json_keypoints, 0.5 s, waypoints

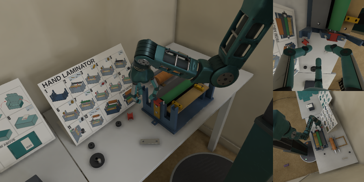R 278 297 157, -6 -1 -100, -100 6 6, 43, tips 0 -30 152, 26 15 152, -26 15 153. Base. Camera -253 528 695, 70 -27 -66, -41 -91 -7
{"arm": {"points": [285.4, 298.0, 276.9, 309.2, 295.0, 155.1, 246.0, 298.7, 159.2], "thumb": [0.0, -29.8, 152.2], "index": [25.8, 14.9, 152.4], "middle": [-26.4, 15.2, 152.7]}, "base": [0.0, 0.0, 0.000]}

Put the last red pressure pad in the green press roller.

{"arm": {"points": [329.7, 363.0, 173.3, 358.8, 369.3, 52.9, 297.5, 355.6, 53.7], "index": [25.9, 15.1, 152.4], "middle": [-26.2, 14.8, 152.8]}, "base": [-0.1, 0.0, 0.000]}
